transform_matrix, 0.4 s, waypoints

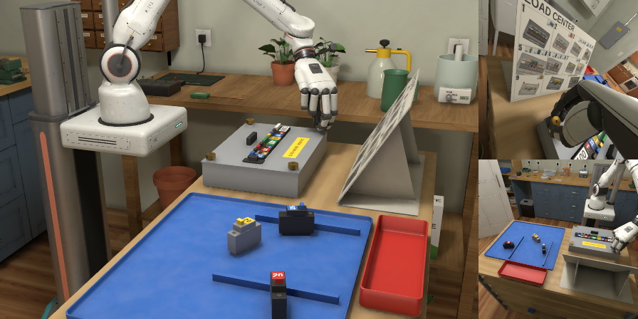R 636 159 97, -1 0 -100, 62 -79 0, 17, tips 22 47 176, 33 85 177, 9 85 177, -14 59 80, -31 59 73. Base. Camera 953 -1416 599, -32 88 -36, 94 34 -2
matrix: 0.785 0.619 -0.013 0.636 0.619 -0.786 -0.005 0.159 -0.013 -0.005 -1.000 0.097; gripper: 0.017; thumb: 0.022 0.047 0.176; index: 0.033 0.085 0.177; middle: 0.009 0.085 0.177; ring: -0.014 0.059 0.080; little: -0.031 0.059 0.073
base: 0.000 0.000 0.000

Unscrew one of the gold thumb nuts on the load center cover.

matrix: 0.381 0.924 0.000 0.637 0.924 -0.381 -0.003 0.158 -0.003 0.001 -1.000 0.097; gripper: 0.003; thumb: 0.022 0.048 0.176; ring: -0.014 0.060 0.079; little: -0.030 0.058 0.073
